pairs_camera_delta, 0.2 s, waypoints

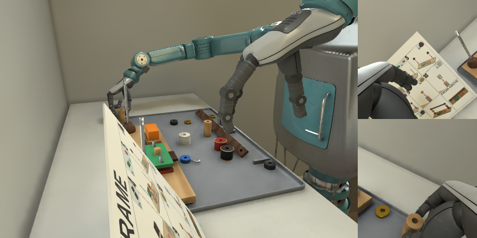R -218 -22 980, 15 99 -2, -94 14 -32, 12, tips 15 28 125, 15 65 126, 6 44 74. L 118 -6 359, 1 93 37, 96 -11 26, 96, tips 15 12 123, 21 -106 124, 4 -106 125. Base. Camera 384, -1 -93 -37

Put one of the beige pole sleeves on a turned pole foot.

R: position x=+1 y=-4 z=-2 rotation rx=+0.0 ry=-0.6 rz=-0.4 grip=-12 thumb thumb_x=+1 thumb_y=+13 thumb_z=-4 index index_x=+2 index_y=-13 index_z=-4 middle middle_x=+0 middle_y=+0 middle_z=-3 | base forward=+0 left=+0 turn_left=+0.0
